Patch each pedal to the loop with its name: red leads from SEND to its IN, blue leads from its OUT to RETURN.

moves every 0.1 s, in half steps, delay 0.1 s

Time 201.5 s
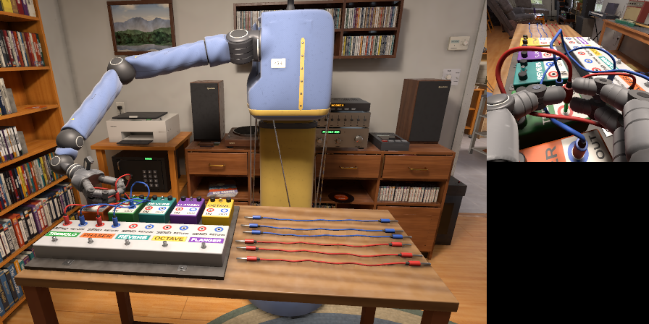C518 R391604486586532461459498409006t500485659i515514659m485514662e366503606

R502520497t500514492i500492496m500485492
R502520497t500515490i500491495m500484491
R504516498499500497500t500516490i500490495m500483491
hold
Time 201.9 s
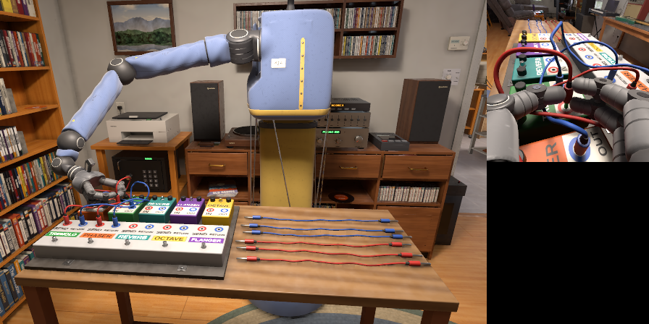C518 R391606486586533460459497409006t500486659i515514659m485514662e367504606

hold
hold
R503506495t500514491i500491495m500485491
R502504497t500506494i500497497m500493494
R502502497t500497498i500503500m500503497
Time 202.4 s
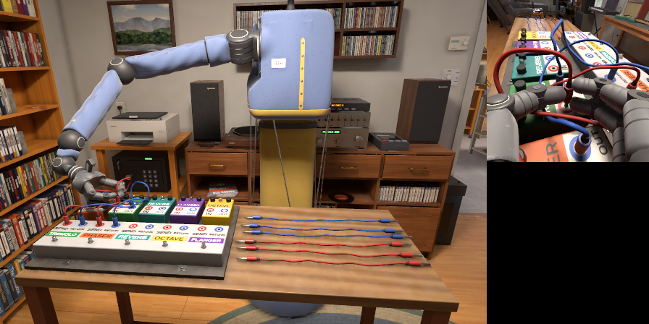C518 R391606486585534460459497409006t500486660i515514659m485514663e367503606

R503498495500500496500t500493500i500505501m500506498
R507484492507502504500t500492501i500506502m500506499
R510474492513502513500t500493501i500504501m500506500
R514476492510502511500m500504499
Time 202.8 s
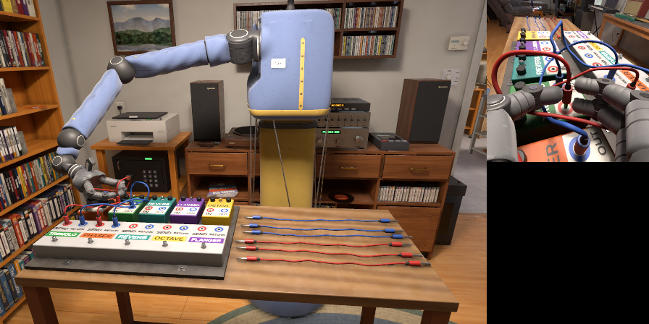C518 R391605486584537460458498409015t500480659i515518660m485518660e366501607

R513490494t500500499m500502500
R508498495t500502500m500499500
hold
hold
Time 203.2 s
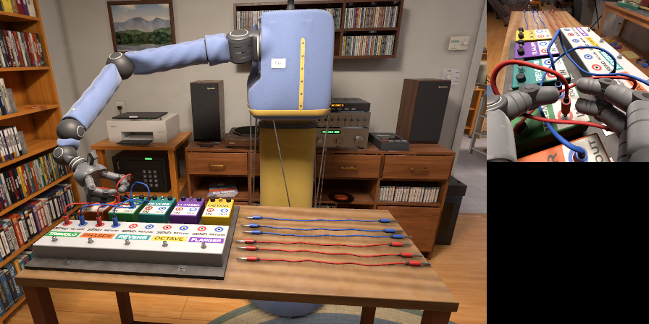C518 R393602485582542461457500410021t500477658i515520660m485521660e365497608

hold
Rt500505500i500495500m500495500
hold
Rt500504500i500495500m500495500
Rt500503500i500495500m500495500
